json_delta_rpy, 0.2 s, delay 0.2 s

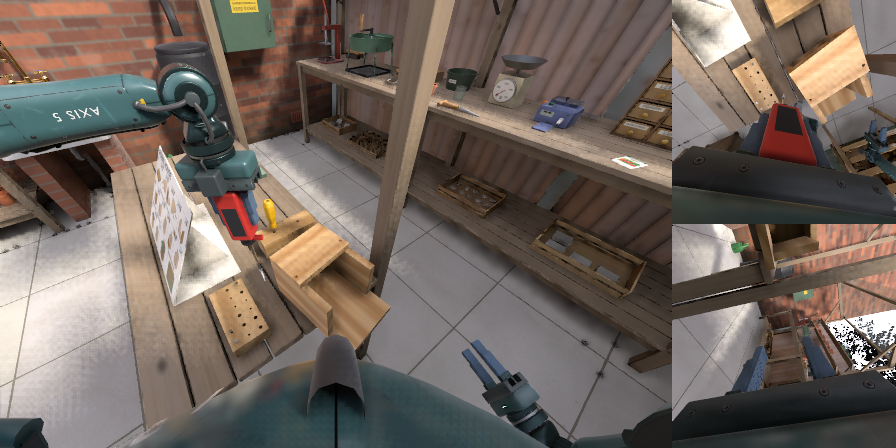R 316 -326 15, 91 41 0, -1 2 100, 51. L 442 178 329, -5 -6 -100, -4 -100 6, 42. Base. Head 0 44. Camera 112 0 632, 72 0 -70, 0 -100 0

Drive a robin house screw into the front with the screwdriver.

{"left": {"position": {"x": -0.1, "y": -28.8, "z": 13.5}, "rotation": {"roll": 1.2, "pitch": -0.8, "yaw": 0.9}, "grip": 0.29}}
